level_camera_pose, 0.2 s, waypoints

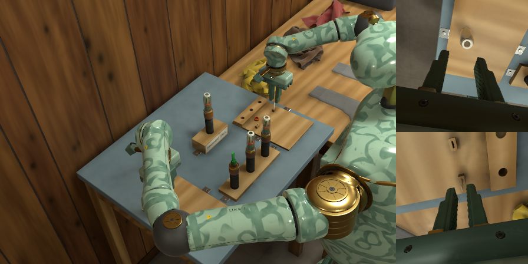R 201 1034 1239, 1 100 0, -77 1 64, 14. L -166 957 775, 0 100 0, 65 0 76, 36. Base. Camera 1097, -5 69 72, 100 8 0
R550759560501600500423501564014 L459739444500600500565500576036 B500500500

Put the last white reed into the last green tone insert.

R550760560
